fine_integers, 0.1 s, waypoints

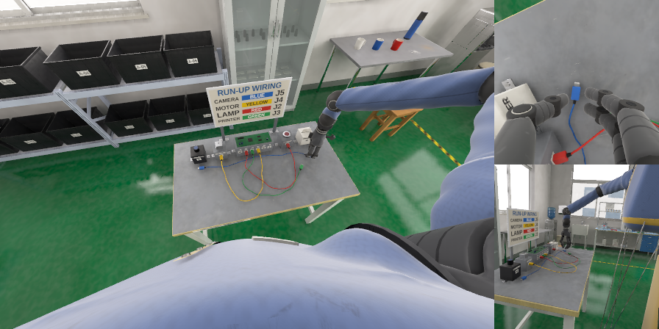R 698 -455 55, 0 0 -100, -95 30 0, 27, tips 0 -25 177, 15 24 178, -15 24 179. Camera 126 -15 878, 53 -4 -85, -9 -100 0
69790,-45458,5541,18547,-25330,-55,2656,0,-2525,17702,1517,2365,17843,-1517,2397,17850

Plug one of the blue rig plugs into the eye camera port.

69400,-43497,8004,18397,-25387,-88,2602,0,-2449,17701,1517,2312,17845,-1517,2410,17845
